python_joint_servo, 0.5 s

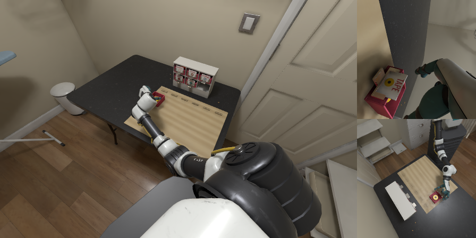R joints 30 0 74 -36 -44 -28, 651 -339 830, 29 -78 -56, 93 36 -1, 96, tips 15 -10 124, 24 101 126, 6 103 125, -10 40 66, -21 39 59. Torso joints 295. Base. Head -40 49. Camera 88 -52 1387, 44 -42 -79, -64 -77 5
arm.servo_j([0.522, 0.000, 1.287, -0.620, -0.776, -0.497])
arm.gripper.move(0.096)
arm.move_thumb(0.015, -0.010, 0.124)
arm.move_index(0.024, 0.101, 0.126)
arm.move_middle(0.006, 0.103, 0.125)
arm.move_ring(-0.010, 0.040, 0.066)
arm.move_little(-0.021, 0.039, 0.059)
torso.move(0.295)
base.move(0.000, 0.000, 0.000)
head.move(-0.698, 0.854)

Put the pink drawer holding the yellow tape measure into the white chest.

arm.servo_j([0.510, 0.003, 1.222, -0.664, -0.712, -0.432])
arm.move_thumb(0.015, -0.009, 0.124)
arm.move_index(0.024, 0.103, 0.126)
